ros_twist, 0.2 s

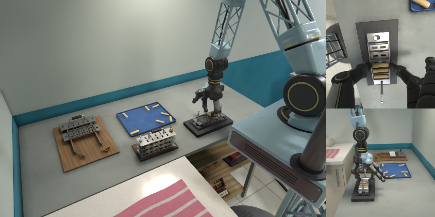R 498 -40 903, -1 0 -100, 97 -22 -1, 45, tips 0 -36 176, 30 119 162, 0 33 178, -30 122 160. Base. Camera -162 745 1590, 67 -49 -56, -58 -82 1

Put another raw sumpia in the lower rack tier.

twist: {linear: {x: 0.001, y: -0.001, z: -0.013}, angular: {x: 0.00, y: 0.00, z: 0.00}}
gripper: {position: 0.042}
thumb: {thumb_x: 0.000, thumb_y: 0.000, thumb_z: 0.000}
index: {index_x: 0.000, index_y: 0.000, index_z: 0.000}
middle: {middle_x: 0.000, middle_y: 0.000, middle_z: 0.000}
ring: {ring_x: 0.000, ring_y: 0.000, ring_z: 0.000}
cmd_vel: {linear: {x: 0.000, y: 0.000}, angular: {z: 0.00}}
